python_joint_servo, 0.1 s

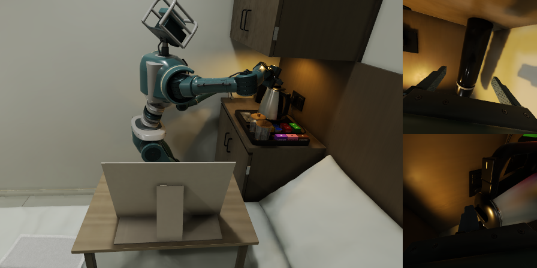R joints 111 52 -103 103 -129 41 149, 637 -191 1160, 88 24 -41, -39 -11 -91, 0. L joints 27 5 -12 94 -6 -31 15, 678 169 1037, 100 -9 0, 9 100 1, 104. Torso joints 397. Base. Camera -287 -1289 1494, 35 82 -45, 93 -36 7
right.servo_j([1.932, 0.899, -1.806, 1.799, -2.245, 0.721, 2.604])
right.gripper.move(0.000)
left.servo_j([0.474, 0.084, -0.211, 1.648, -0.113, -0.546, 0.255])
left.gripper.move(0.104)
torso.move(0.397)
base.move(0.000, 0.000, 0.000)

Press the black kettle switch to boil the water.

right.servo_j([1.942, 0.989, -1.817, 1.804, -2.179, 0.671, 2.496])
right.gripper.move(0.001)
left.servo_j([0.471, 0.084, -0.210, 1.647, -0.114, -0.543, 0.256])
